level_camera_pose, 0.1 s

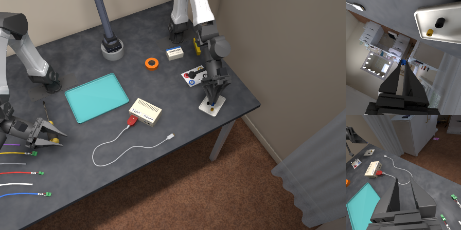R -319 784 348, 86 48 -15, -23 12 -97, 30. L 180 850 544, 18 54 -82, 89 27 37, 12. Camera 1730, 3 87 49, 100 -4 0
R420696337586548485477512403030 L545712386518554418589527537012

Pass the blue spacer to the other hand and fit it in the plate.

R431692334588547491491496400030 L541704379513537408588539528002
